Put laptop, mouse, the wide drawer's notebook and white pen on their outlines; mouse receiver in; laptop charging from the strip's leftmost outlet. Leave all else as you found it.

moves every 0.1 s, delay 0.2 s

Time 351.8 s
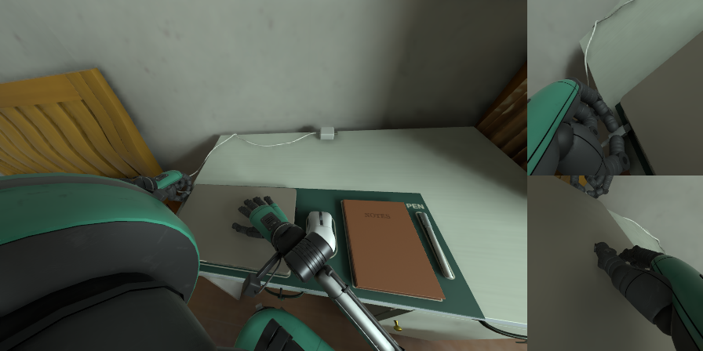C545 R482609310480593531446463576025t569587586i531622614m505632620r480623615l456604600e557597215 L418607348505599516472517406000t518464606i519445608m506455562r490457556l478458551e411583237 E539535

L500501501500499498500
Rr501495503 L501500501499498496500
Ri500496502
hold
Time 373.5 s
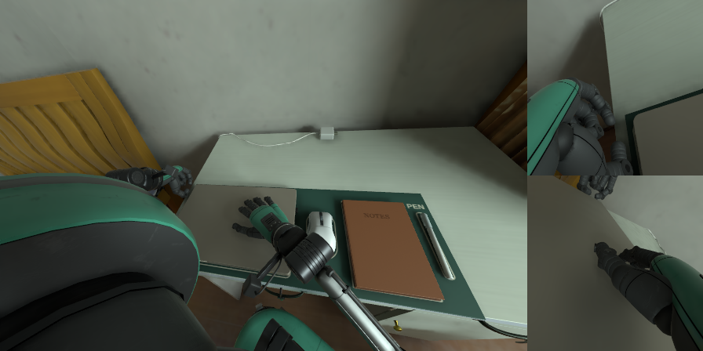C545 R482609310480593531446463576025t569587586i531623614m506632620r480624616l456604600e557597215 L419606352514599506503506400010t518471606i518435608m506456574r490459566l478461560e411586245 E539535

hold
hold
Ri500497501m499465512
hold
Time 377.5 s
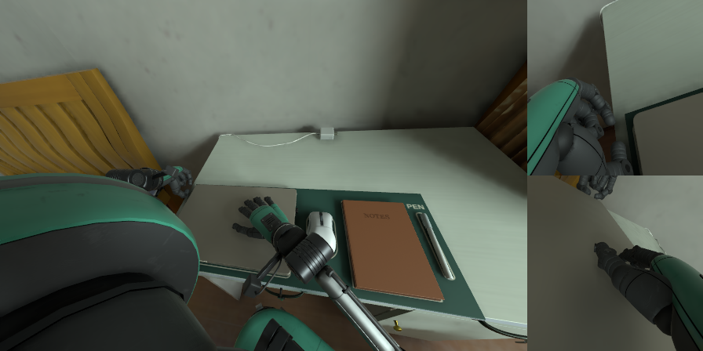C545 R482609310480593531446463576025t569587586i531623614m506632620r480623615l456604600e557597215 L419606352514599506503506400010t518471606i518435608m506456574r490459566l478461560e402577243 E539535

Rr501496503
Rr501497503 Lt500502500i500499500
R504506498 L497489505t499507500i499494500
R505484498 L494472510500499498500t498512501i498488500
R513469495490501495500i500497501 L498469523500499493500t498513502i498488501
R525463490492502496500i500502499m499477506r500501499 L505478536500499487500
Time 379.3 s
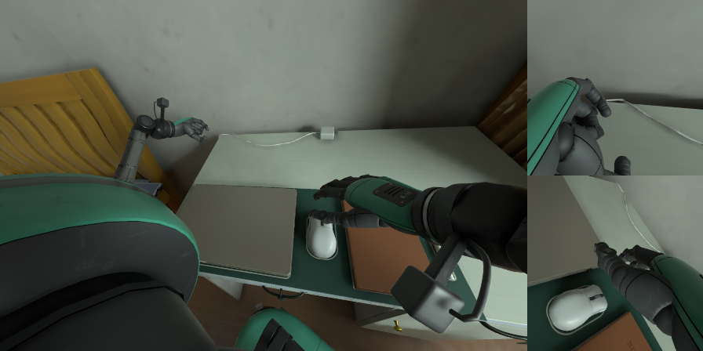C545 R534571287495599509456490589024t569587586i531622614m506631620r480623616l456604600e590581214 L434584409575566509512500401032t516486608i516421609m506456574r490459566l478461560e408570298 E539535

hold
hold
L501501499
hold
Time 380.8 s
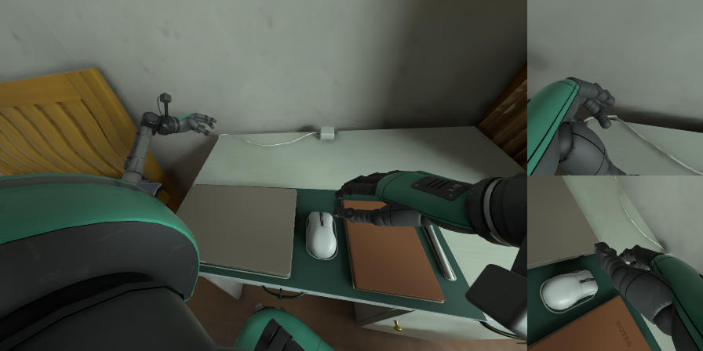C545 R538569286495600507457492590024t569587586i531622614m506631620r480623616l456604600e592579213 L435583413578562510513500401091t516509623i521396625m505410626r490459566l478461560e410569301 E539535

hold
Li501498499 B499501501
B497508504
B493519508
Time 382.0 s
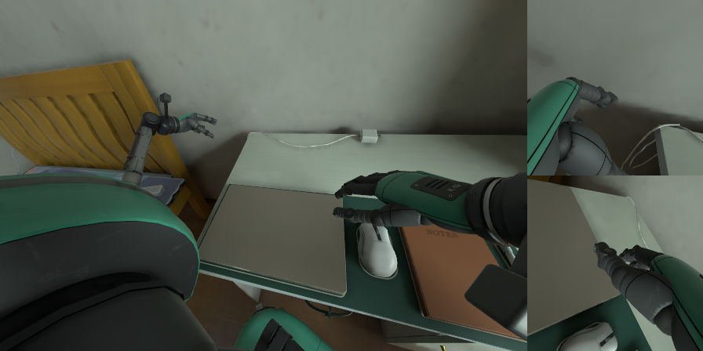C545 R538569286496600506457492590024t569587586i531622614m506631620r480623616l456604600e593579213 L435584413578562510513499401096t515512623i524399626m506394626r490459566l478461560e411569301 E539535

hold
hold
hold
hold
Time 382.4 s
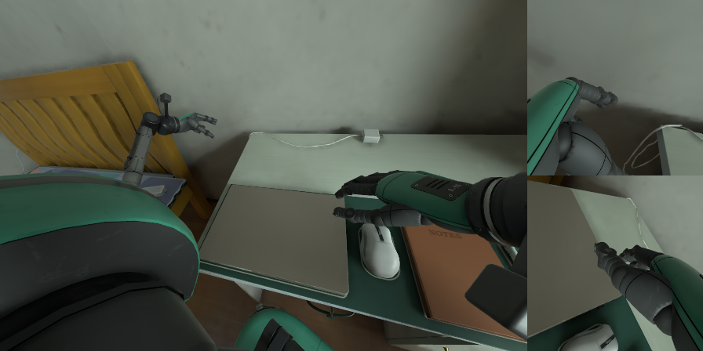C545 R538569286495600507457492590024t569587586i531622614m506631620r480623616l456604600e591579213 L435583413578562510513500401096t515512623i524399626m506394626r490459566l478461560e410569301 E539535

hold
hold
hold
R500502500 L500502500
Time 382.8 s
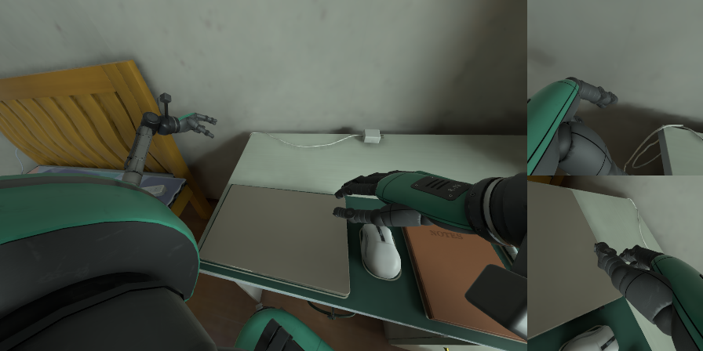C545 R538569286495600507457492590024t569587586i531622614m506631620r480623616l456604600e591579213 L435583413578562510513500401096t515512623i524399626m506394626r490459566l478461560e410569301 E539535

R500509500e506506501 L500510500e506514502
R501519501499500501500e510515504 L500520500499500501500e510528504
R501527501e511524506 L501528501e511536505
R501528501e510525506 L501528502e510535504
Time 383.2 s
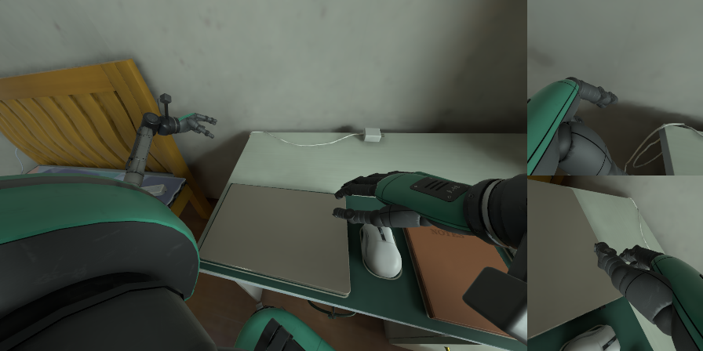C546 R537570285495600506457492590024t569587586i531622614m506631620r480623616l456604600e593578212 L433584411577562510513499401096t515512623i524399626m506394626r490459566l478461560e412571301 E539535

R499525500e510524507 L500524500e509534504
R499520499e510522510 L499520499e508533504
R499513499501500499500e510519516 L500512499501500499500e506530505
R500505499e509511516 L500504500e505522504
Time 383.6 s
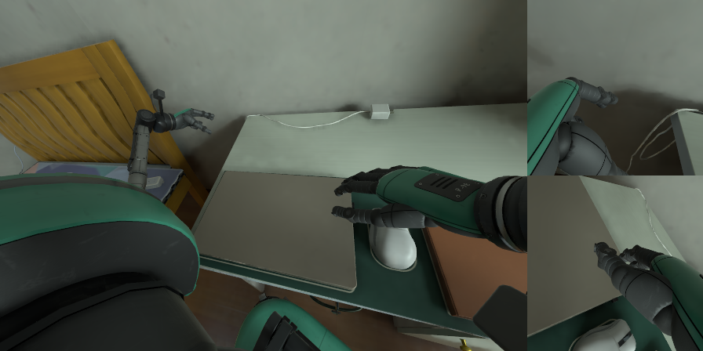C548 R533567280494600506456492590024t569587586i531622614m506631620r480623616l456604600e593575211 L428582406577563511514499401096t515512623i524399626m506394626r490459566l478461560e411572296 E539535

R500499499e505503509 L500497500
hold
hold
hold
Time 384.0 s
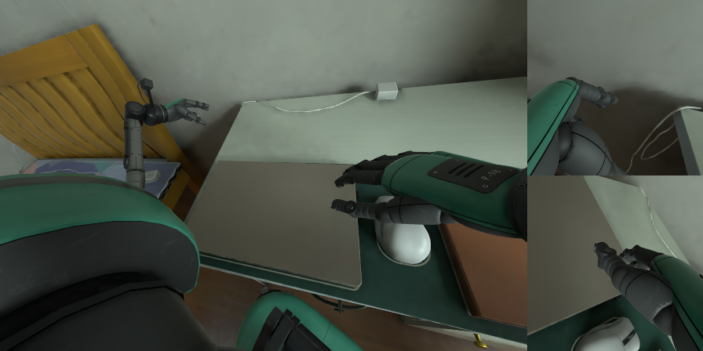C550 R531562278495600507456492589024t569587586i531622614m506631620r480623616l456604600e594572213 L425576403578562512515500401096t515512623i524399626m506394626r490459566l478461560e410571294 E539535

hold
hold
hold
hold
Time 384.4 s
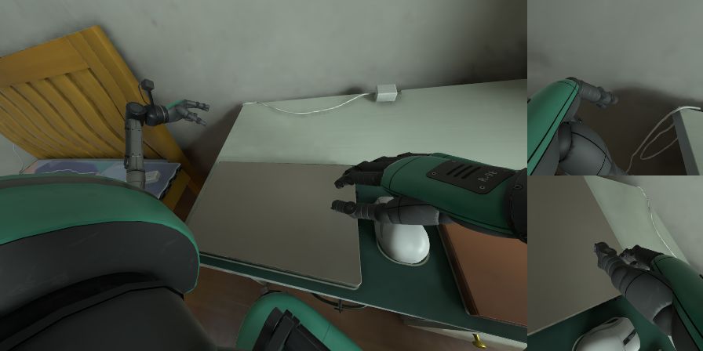C549 R531563278495600506456492589024t569587586i531622614m506631620r480623616l456604600e594572213 L426577403578562511515499401096t515512623i524399626m506394626r490459566l478461560e410572295 E539535

hold
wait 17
Le495497497
Le487492494
Le481487492
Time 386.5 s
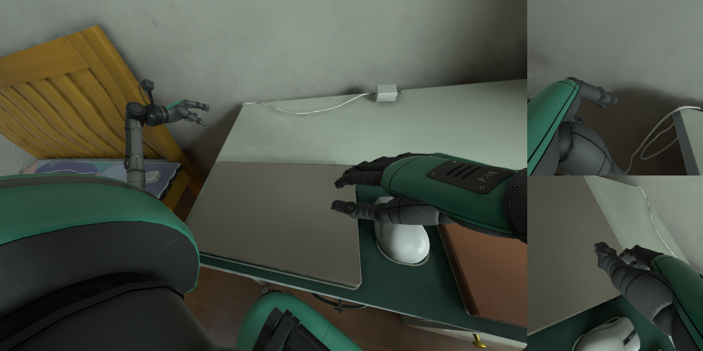C549 R531563278495600506456492589024t569587586i531622614m506631620r480623616l456604600e594572213 L426577403578562511515499401096t515512623i524399626m506394626r490459566l478461560e409571294 E539535

L499500499e480484492
Le481482492
Le483481494
hold
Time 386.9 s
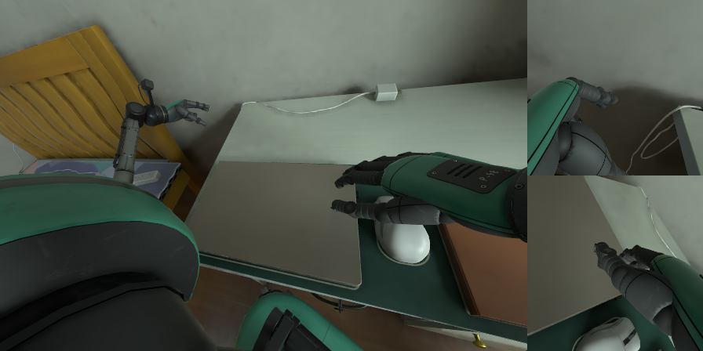C549 R531563278495600507456492589024t569587586i531622614m506631620r480623616l456604600e594572213 L425577403577562511515499401096t515512623i524399626m506394626r490459566l478461560e402565291 E539535

hold
hold
hold
L507505505t500495501i500498499m500501499
L515510510t500489502i500504500m500507500e504498507
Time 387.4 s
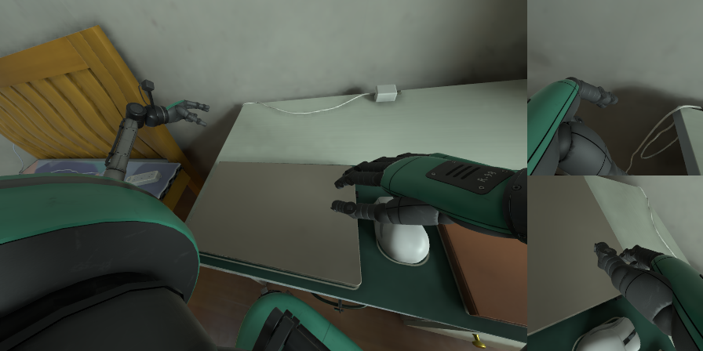C549 R531563278495600506456492589024t569587586i531622614m506631620r480623616l456604600e594572213 L426577403577562511515499401096t515512623i524399626m506394626r490459566l478461560e399562290 E539535

L519514513t500484501i500509500m500512500e505498509
L518513513t500487500m500513500e507500510
L518514513t499490500m500512500e509502510
L518512512t499490500i500505499m500512500e509501510
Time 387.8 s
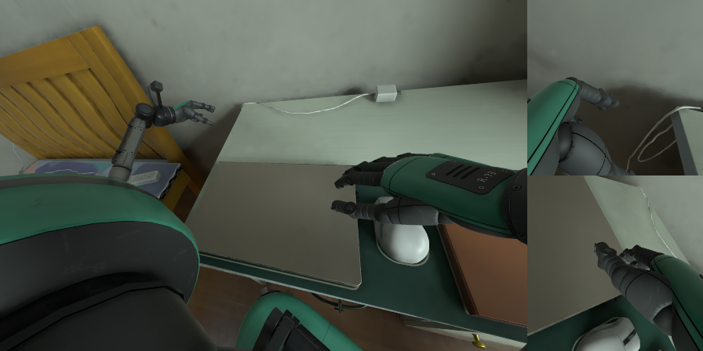C549 R531563278495600506456492589024t569587586i531622614m506631620r480623616l456604600e594572213 L431582407578562511515499401079t516499625i523407627m506403625r490459566l478461560e401562294 E539535

L518513512t500493500i500509499m500512500e511502510
L518513513501499499500i500510500m500511500e512502511
L519514513t500497500i500510500m500505500
L518513512t500497500i500505500m500504500
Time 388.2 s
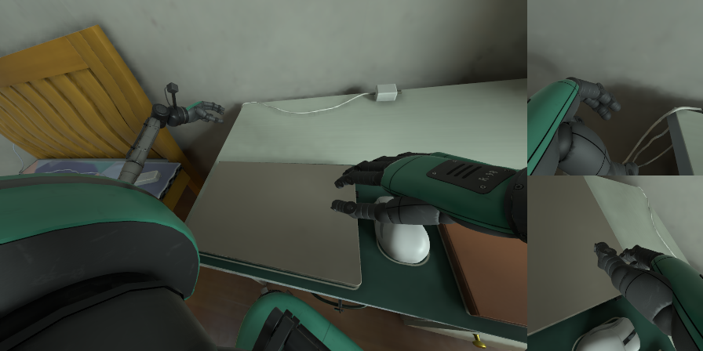C549 R531563278495600507456492589024t569587586i531622614m506631620r480623616l456604600e594572213 L439587412578562511515499401057t515488625i524415625m506418625r490459566l478461560e406562299 E539535

L518513512t500497500i500504500
L517513512t500500499i500501500m500501500
L511508508t500496499i500504499m500503499r500500499l501500499
Lt500499500i500501500m501500500r500501500l501500500
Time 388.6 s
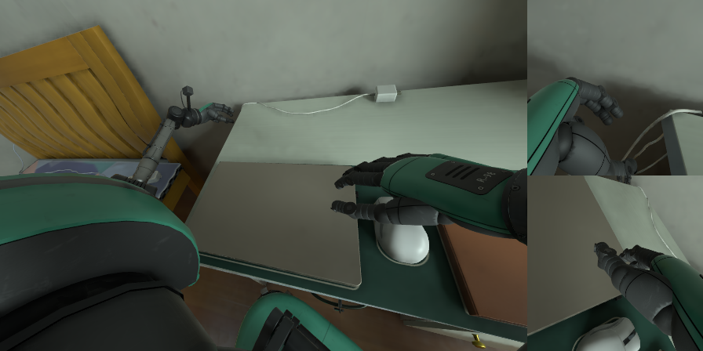C549 R531563278495600506456492589024t569587586i531622614m506631620r480623616l456604600e594572213 L447593418578561512515500401047t515485625i524422626m506423625r490459566l478461560e413564304 E539535

Lt500497500i500502500m500502500
Lt500500501i500499500m500499500r500500501
Lm500499500
hold
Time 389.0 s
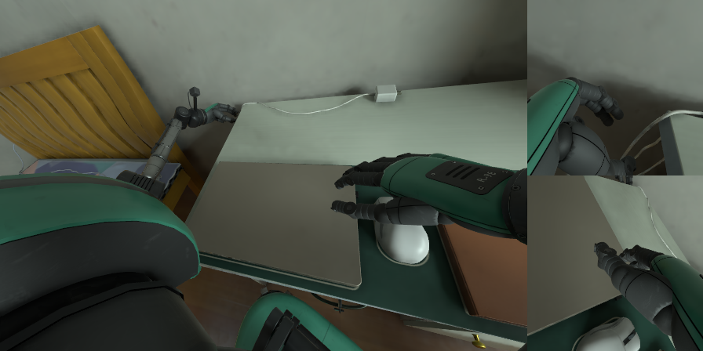C549 R531563278495600506456492589024t569587586i531622614m506631620r480623616l456604600e594572213 L448594419578561512515500401043t515483624i523424625m506424625r490460566l479461560e414564305 E539535

hold
hold
hold
L500498498
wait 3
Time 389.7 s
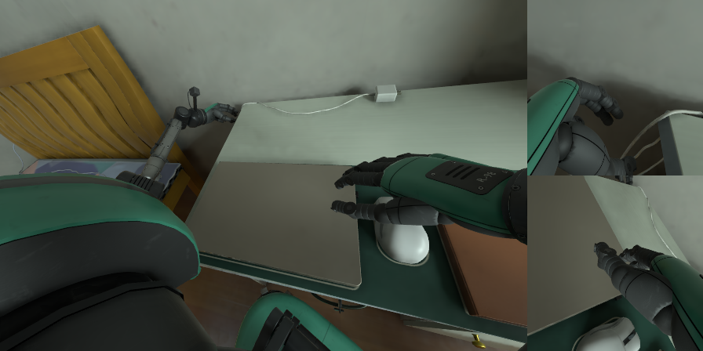C549 R531563278495600506456492589024t569587586i531622614m506631620r480623616l456604600e594572213 L448594419578561512515500401045t515483625i524424625m506423625r490460566l479461560e413564304 E539535

L505504501
L511508501
L514510501
L514510501
L513510502
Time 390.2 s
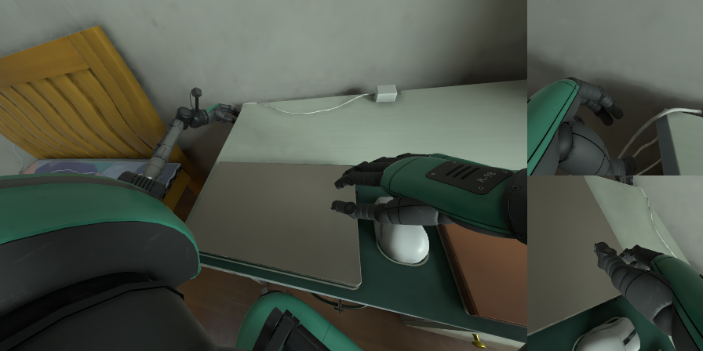C549 R531563278495600506456492589024t569587586i531622614m506631620r480623616l456604600e594572213 L451596419578561512515500401045t515483625i524424625m506423625r490460566l479461560e415565305 E539535

L513510501
L509505501
hold
hold
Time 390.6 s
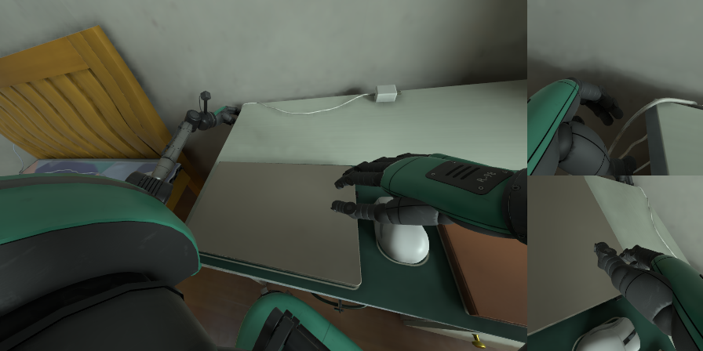C549 R531563278495600506456492589024t569587586i531622614m506631620r480623616l456604600e594572213 L457600420578561512515500401045t515483625i524424625m506423625r490460566l479461560e418567306 E539535

hold
Lt500494499i500504500m500504500
hold
Li500504500m500505500
Lt500497500i500504500m500504500
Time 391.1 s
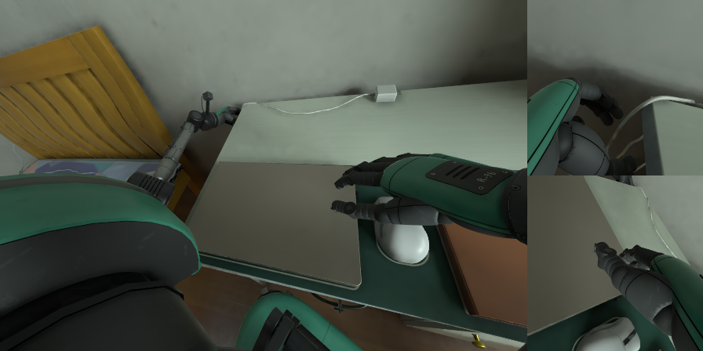C549 R531563278495600506456492589024t569587586i531622614m506631620r480623616l456604600e594572213 L457600420578561512516500401040t515481624i524425625m506425625r490460566l479461560e418567306 E539535

Lt500497500i500504500m500504500
Li500504500m500504500
Lt500497500i500504500m500504500
Lt500497500i500504500m500504500
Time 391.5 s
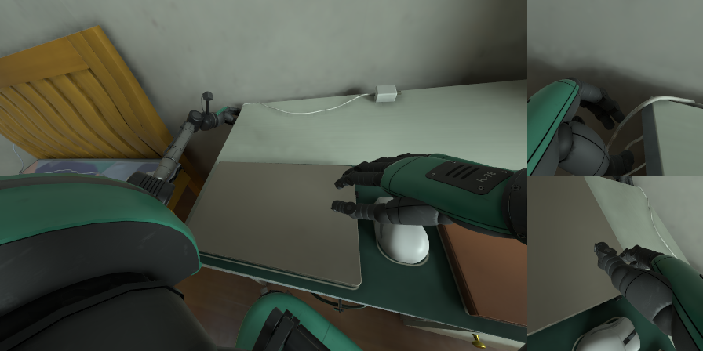C549 R531563278495600506456492589024t569587586i531622614m506631620r480623616l456604600e594572213 L457600420578561512516500401031t515476624i523431625m506430625r490460566l479461560e418567306 E539535

Lt500497500i500504500m500504500
Lt500497500i500504500m500504500
Lt500497500i500504500m500504500
Lt500497500i500504500m500504500
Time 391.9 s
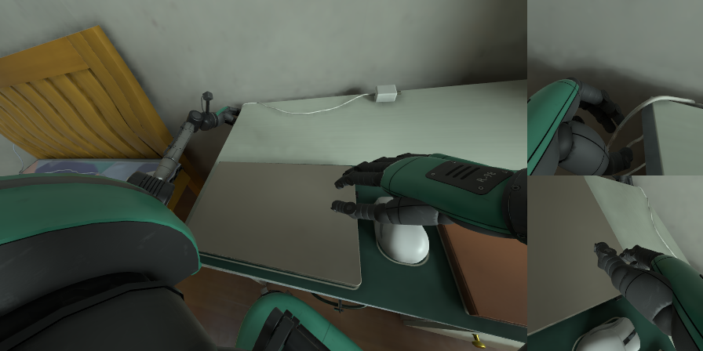C549 R531563278495600506456492589024t569587586i531622614m506631620r480623616l456604600e594572213 L457600420578561512516500401023t515473624i523435625m506435625r490460566l479461560e418567306 E539535

Lt500496500i500504500m500505500
Li500504500m500505500
Lt499496500i500504500m500505500
Lt499496500i500504500m500505500
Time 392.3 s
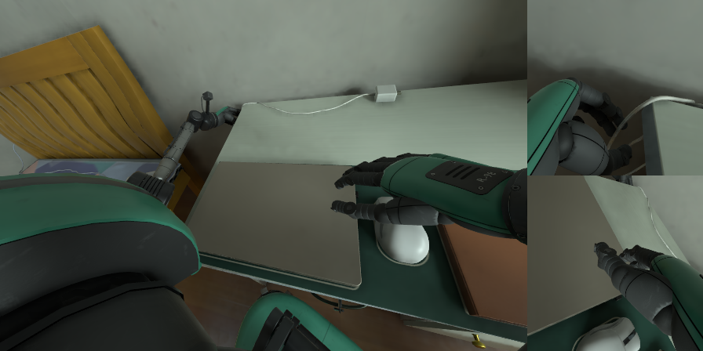C549 R531563278495600506456492589024t569587586i531622614m506631620r480623616l456604600e594572213 L457600420578561512516500401014t516469624i524440625m506441625r490460566l479461560e418567306 E539535

Lt500496500i500505500m500505500
Lt500496500i500505500m500505500
Lt500496500i500505500m500505500
Lt500496500i500505500m500505500
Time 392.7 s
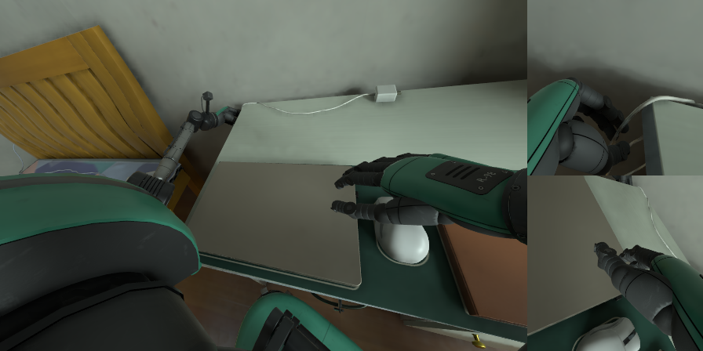C549 R531563278495600506456492589024t569587586i531622614m506631620r480623616l456604600e594572213 L457600420578561512516500401003t515465624i524445625m506447625r490460566l479461560e418567306 E539535

Lt500496500i500505499m500505500
Lt500495500i500505499
Lt500494500
Lt501492499
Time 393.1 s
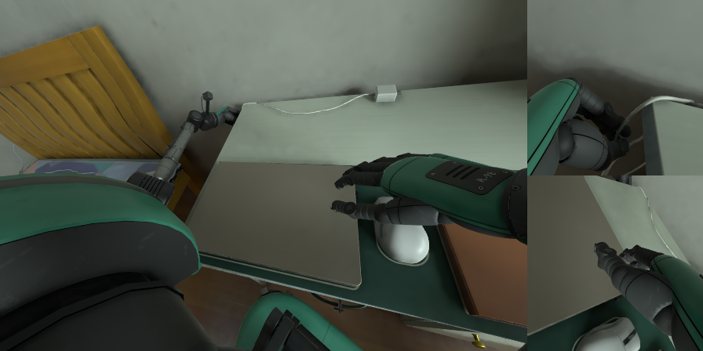C549 R531563278495600506456492589024t569587586i531622614m506631620r480623616l456604600e594572213 L457600420578561512516500401000t514463625i524451625m507451626r490460566l479461560e418567306 E539535

Lt501493499i499499500
Lt501491497i499502499m499505497r500500499l500500499
Lt502486495i498505498m499508496r500500497l500500497
Lt502484494i498506498m499509495
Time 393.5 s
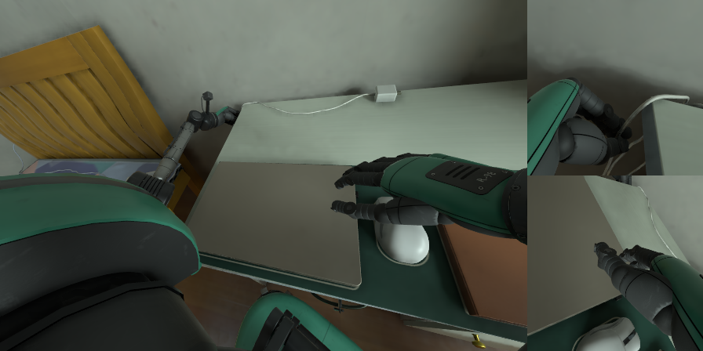C549 R531563278495600506456492589024t569587586i531622614m506631620r480623616l456604600e594572213 L457600420578561512516500401000t514461626i524451625m507450627r490460566l479461560e418567306 E539535

Lr500500497
Lr500500497l501500498
Ll501499498
Lr500500497l501499498
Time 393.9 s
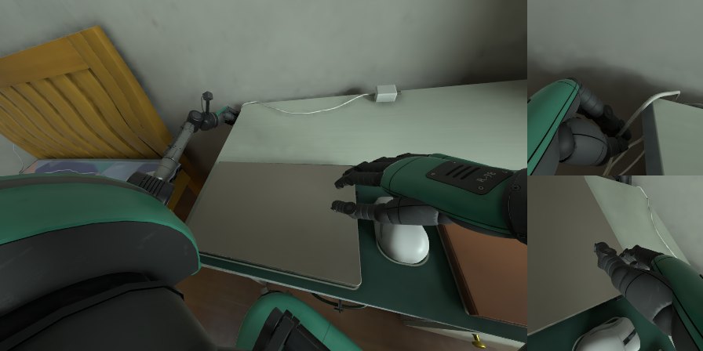C549 R531563278495600506456492589024t569587586i531622614m506631620r480623616l456604600e594572213 L457600420578561512516500401000t515460625i523454624m508451627r490460563l479461557e418567306 E539535

Lr500500497l500500498
Ll500500498
Lr500499497l500500498
Ll500499498
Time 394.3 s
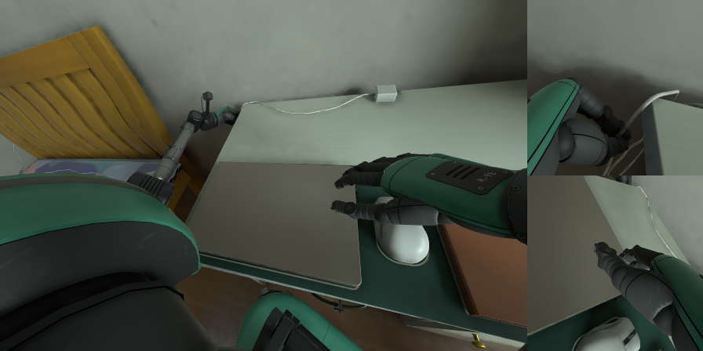C549 R531563278495600506456492589024t569587586i531622614m506631620r480623616l456604600e594572213 L457600420578561512516500401000t515460625i523454624m508451627r491460560l479460554e418567306 E539535

hold
Lr499499499l500499499
hold
Lr499499499l500499499
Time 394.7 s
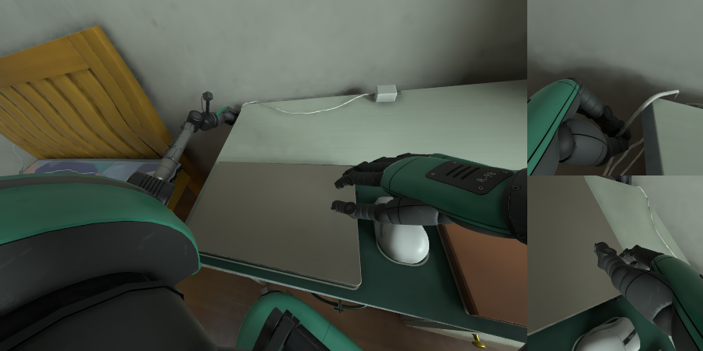C549 R531563278495600506456492589024t569587586i531622614m506631620r480623616l456604600e594572213 L457600420578561512516500401000t515460625i523454624m508451627r491459557l479459552e418567306 E539535

Lr500499499
hold
L498496499t502483494i499505498m497510495r500499499
L495488498
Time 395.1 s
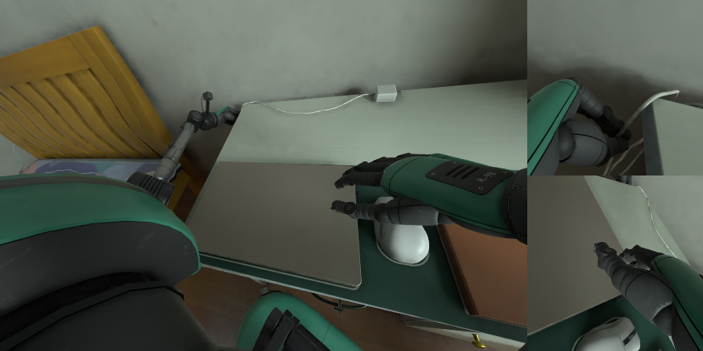C549 R531563278495600506456492589024t569587586i531622614m506631620r480623616l456604600e594572213 L457600420578561512516500401000t515460625i523454624m508451627r490458556l478458551e418567306 E539535

L492481498t502482494
L491478498
L493477497500501501500
L494473496500501502500
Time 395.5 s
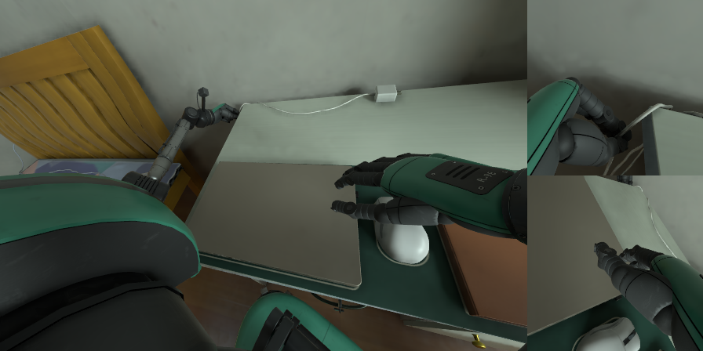C549 R531563278495600506456492589024t569587586i531622614m506631620r480623616l456604600e594572213 L454594419578561512516500401000t514460625i524455624m507450627r490457556l478458551e414565305 E539535

L495469494499500504500
L497466493499500506500
L498465493499500506500e482476498
L498465493499500506500
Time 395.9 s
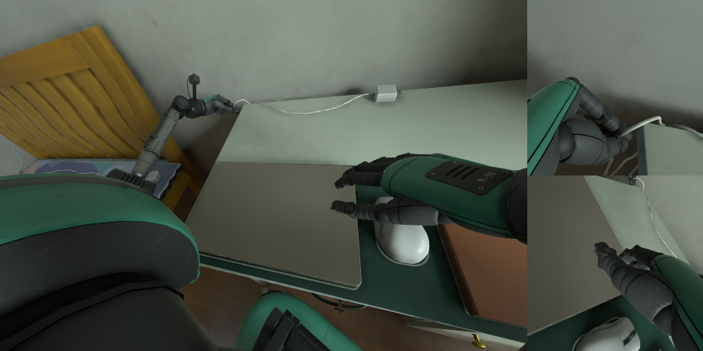C549 R531563278495600506456492589024t569587586i531622614m506631620r480623616l456604600e594572213 L452582417574566512515500401000t514460625i524455624m507450627r490457556l478458551e408559304 E539535

L498465492499500506500
L498464492499501506500
L498464493499501506500
L498464493499500506500
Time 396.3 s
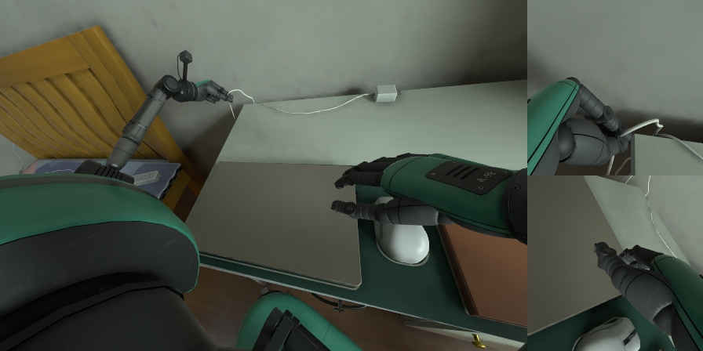C549 R531563278495600506456492589024t569587586i531622614m506631620r480623616l456604600e594572213 L451568414568572511515500401000t514460625i524455624m507450627r490457556l478458551e402549303 E539535

L498472494499500505500
L499486497
hold
L500500500
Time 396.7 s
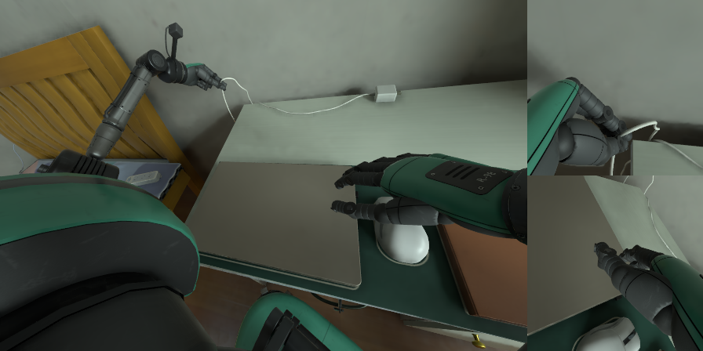C549 R531563278495600506456492589024t569587586i531622614m506631620r480623616l456604600e594572213 L451557412564577510515500401000t514460625i524455624m507450627r490457556l478458551e401543304 E539535

hold
hold
hold
hold
